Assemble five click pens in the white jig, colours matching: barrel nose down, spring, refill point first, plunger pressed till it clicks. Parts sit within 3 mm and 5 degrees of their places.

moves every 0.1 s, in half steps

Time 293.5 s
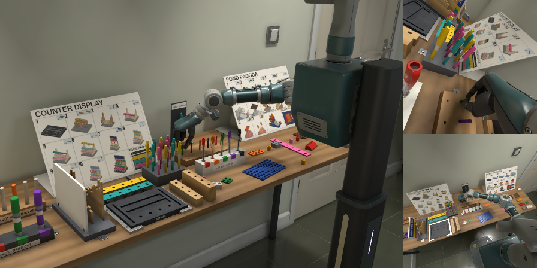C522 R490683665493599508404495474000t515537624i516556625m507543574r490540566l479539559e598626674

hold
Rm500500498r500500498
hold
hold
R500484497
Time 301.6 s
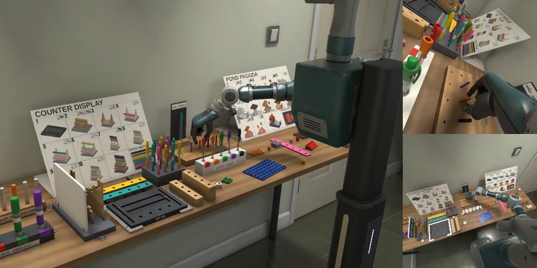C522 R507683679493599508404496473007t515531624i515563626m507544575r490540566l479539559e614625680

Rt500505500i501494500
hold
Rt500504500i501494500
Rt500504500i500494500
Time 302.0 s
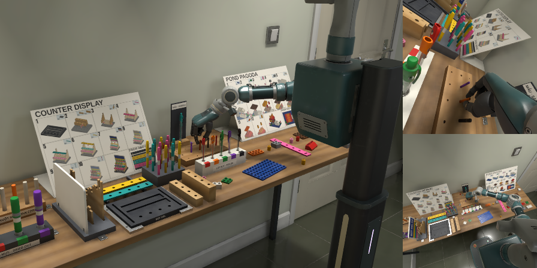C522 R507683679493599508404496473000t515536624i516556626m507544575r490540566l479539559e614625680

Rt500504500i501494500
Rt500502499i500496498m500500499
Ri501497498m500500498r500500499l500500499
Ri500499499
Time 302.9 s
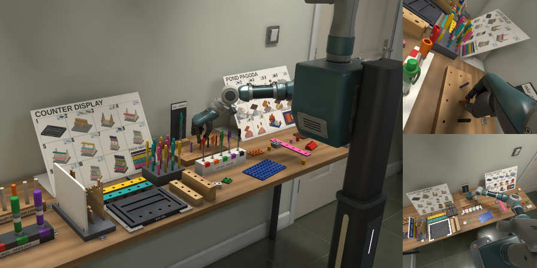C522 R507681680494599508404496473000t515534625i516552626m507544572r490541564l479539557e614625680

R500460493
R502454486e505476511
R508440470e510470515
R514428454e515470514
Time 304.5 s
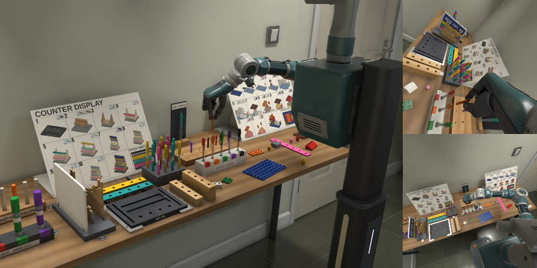C522 R518645648492599508404494473000t514534625i516552626m507544572r490541564l479539557e618610686

R503508498499500498500
R505518497497500495500
R506522498497500495500
R503518498498500497500
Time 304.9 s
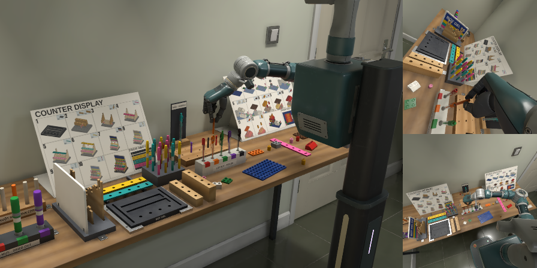C522 R519649648495600506404496473000t514534625i516552626m507544572r490541564l479539557e618611686

R503514498
R502512496
R499510496e500498500
R499508496
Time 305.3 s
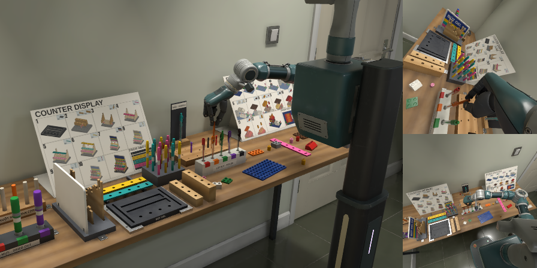C522 R519651648495600506404497473000t514534625i516552626m507544572r490541564l479539557e619612686

hold
hold
hold
hold
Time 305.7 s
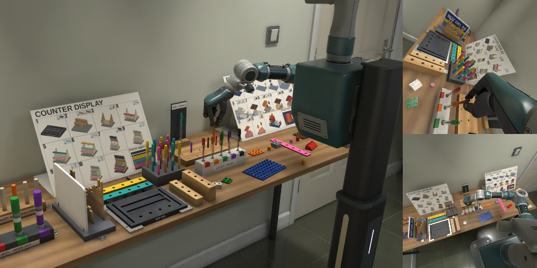C522 R519652647495600506404497473000t514534625i516552626m507544572r490541564l479539557e619612686

hold
hold
hold
hold
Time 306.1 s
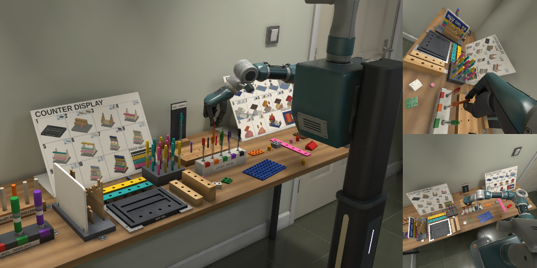C522 R519652647495600506404497473000t514534625i516552626m507544572r490541564l479539557e619612686

hold
R500512497
R500524497
R500530497503500500500
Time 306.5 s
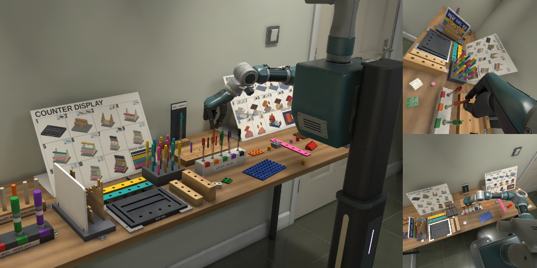C522 R519655648495600506404497473000t514534625i516552626m507544572r490541564l479539557e619613685

R499530496
R501528494501500502500
R501524494
R502514496501500502500
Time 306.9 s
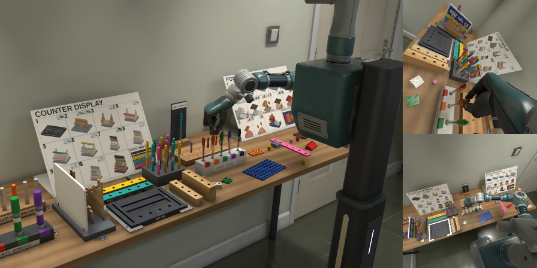C522 R519661647494600507404496473000t514534625i516552626m507544572r490541564l479539557e620617685

hold
hold
hold
R498500497
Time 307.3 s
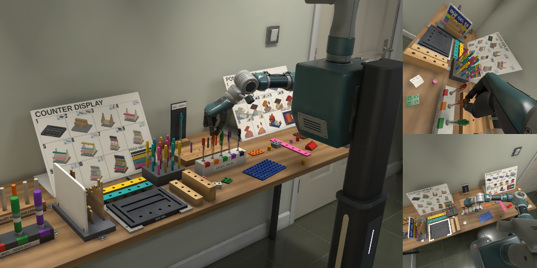C522 R519661647494600507404496473000t514534625i516552626m507544572r490541564l479539557e620617684

hold
Rt501502500
Rt500499500
hold
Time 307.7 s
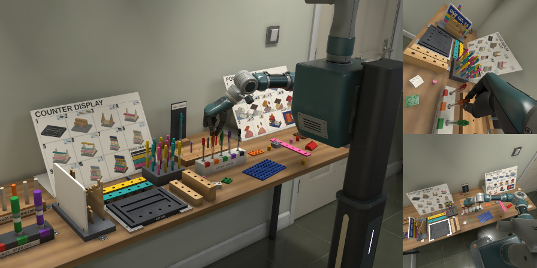C522 R519661647494600507404496473000t514532625i517551625m507544572r490541564l479539557e620617684

Rt500499500i500503501
Rt500499499i499505501
Rt500498500i499505501
Rt500494500i498514501m500500501r500500501l500500501
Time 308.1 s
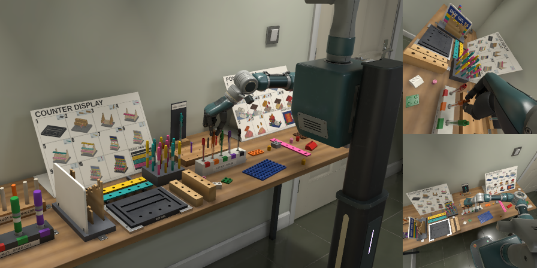C522 R519661647494600507404496473003t514530625i516553626m507544572r490541564l479539557e620617684

Rt500496500i498514501m500500502r500500502
Rt501500500l500500502
Rt501503500i500502498
hold
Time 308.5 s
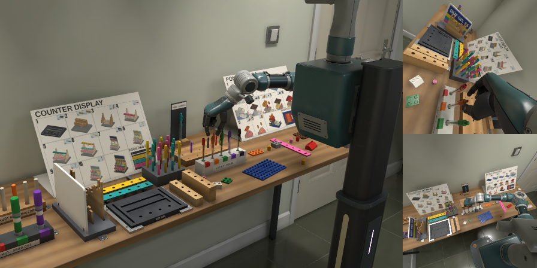C522 R519661647494600507404496473009t515530625i515563626m507544574r490541566l479539559e620617684

Rm499500501
R500490497
R500474497
R493468505
R484474519
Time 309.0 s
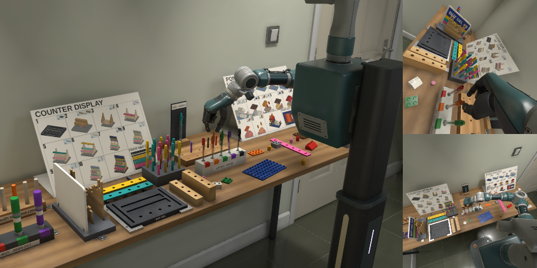C522 R519657648493600507404496473008t515530625i515563626m506544575r490541566l479539559e620615685

R468494537
R453518555
R446538565
R444550566
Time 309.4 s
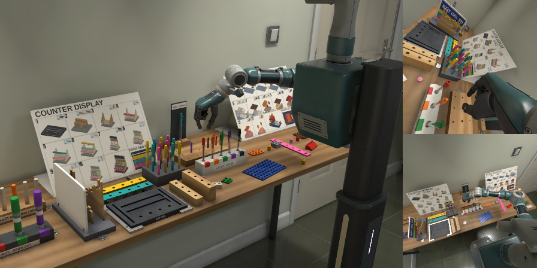C522 R509660659494600507404496473008t515530625i515563626m506544575r490541566l479539559e615615684

R451556562503502500500e464514487
R458562554
R469558539
R482550520
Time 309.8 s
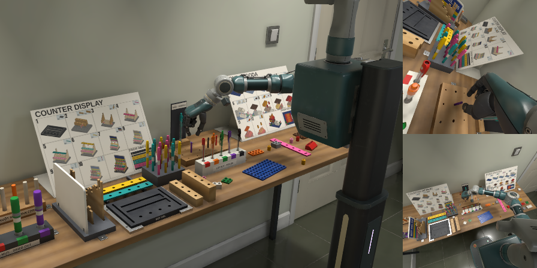C522 R500673671494600507404496474008t515530625i515563626m506544575r490541566l479539559e607620680

R492532506
hold
R500500497
hold
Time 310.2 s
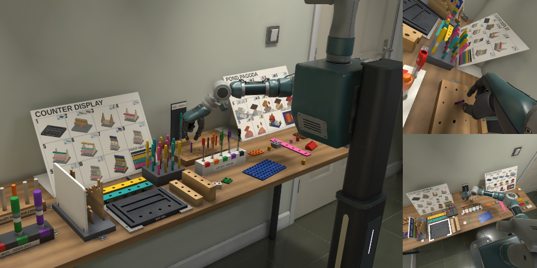C522 R499677672494599508404496474008t515530625i515563626m506544575r490541566l479539559e606622679

hold
hold
R500510497
R500520497500498500500
R500522497
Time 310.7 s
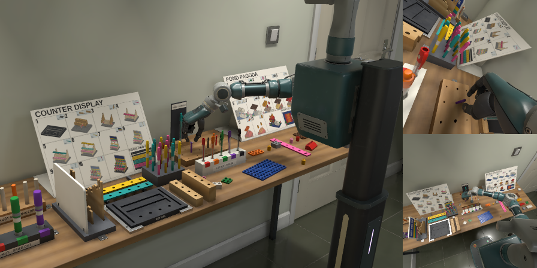C522 R499679673494599508404496473008t515530625i515563626m506544575r490541566l479539559e606623679

R500520497
R499518496
R500516497
R500510497
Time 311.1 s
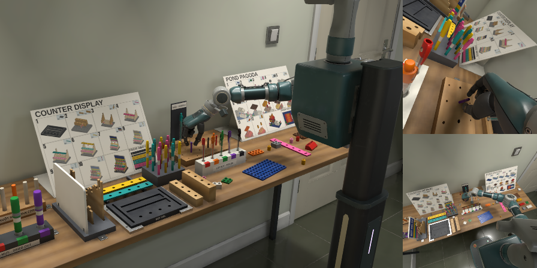C522 R499683672493599508404496473008t515530625i515563626m506544575r490541566l479539559e606625678

hold
hold
hold
Rt500506500i501494500
hold
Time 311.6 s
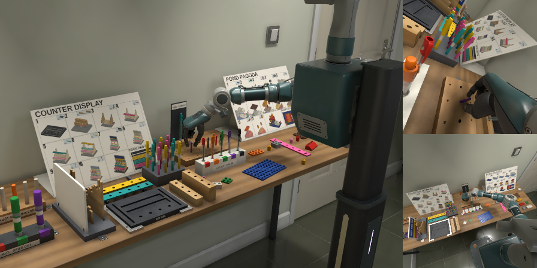C522 R499684672493599508404496473004t515533625i516560626m506544575r490541566l479539559e606625678

Rt500506500i501493500
Rt500506500i501494500
Rt500506500i501494500
Rt500503499i500496499
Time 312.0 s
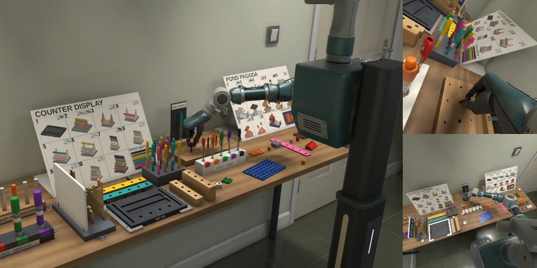C522 R499683672493599508404496473000t515538626i517556627m506544575r490541566l479539559e606625678

Ri500496498m500500498r500500499l500500499
hold
Ri500500499m501500498r500500498l500500498
Ri500500499
hold
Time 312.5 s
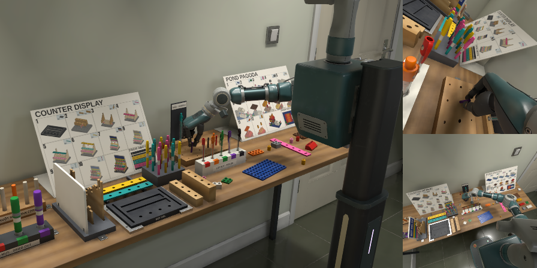C522 R499683672493599508404496473000t514535625i516552626m507544572r490541564l478539558e606625678

R500492497
R499478498
R503462498
R508454494
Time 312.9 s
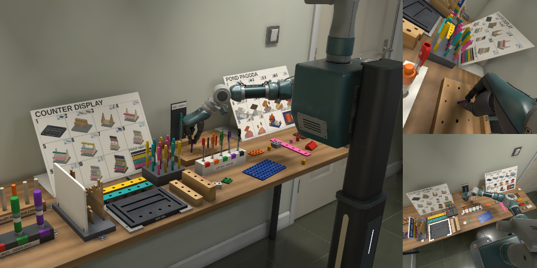C522 R499679673493599508404496473000t514535625i516552626m507544572r490541564l478539557e606623679

R522444489e523470518
R543432484
R559424480
R567424477501500502500
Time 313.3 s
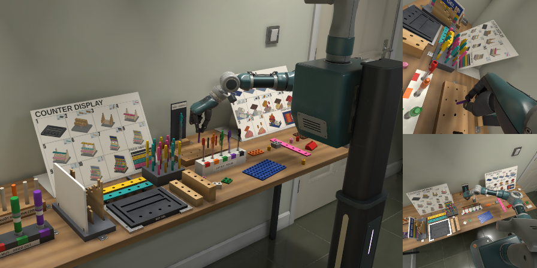C522 R508665670493599508404496473000t514535625i516552626m507544572r490541564l478539557e615617684

R570428475
R572430474
R575434474
R575442474500500500500
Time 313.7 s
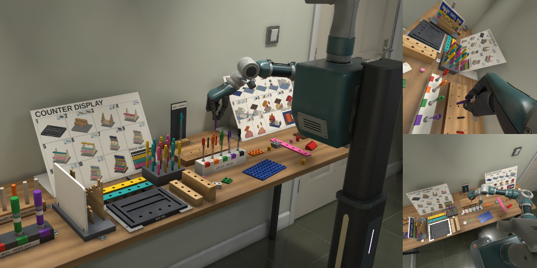C522 R524650665492599509404495473000t514535625i516552626m507544572r490541564l478539557e630610687

R564458477e558474506
R548482481
R526498489
R510502493
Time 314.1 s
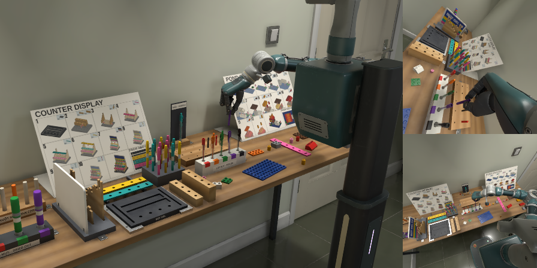C522 R535645662492599509404495473000t514535625i516552626m507544572r490541564l478539557e639607688

hold
hold
R498506497499500496500
R498512497497500492500
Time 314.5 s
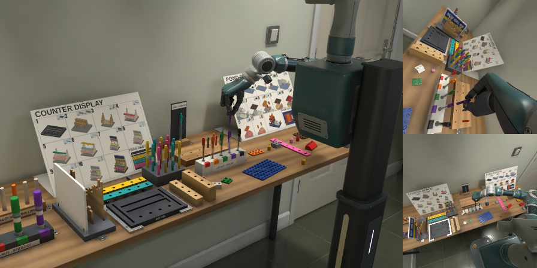C522 R535646662493599508404496473000t514535625i516552626m507544572r490541564l478539557e639607688

R497516495496500491500
R497516495496500491500
R497516495497500492500
R499514496499500496500
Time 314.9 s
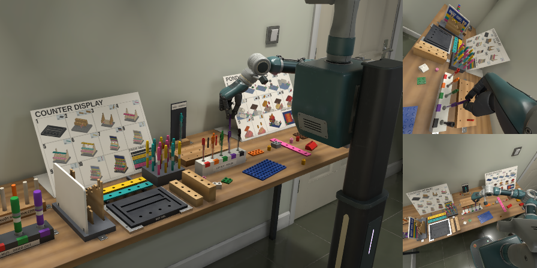C522 R534649661500600505404501473000t514535625i516552626m507544572r490541564l478539557e636608688

R500512497500500497500
R500510497
hold
R499502496
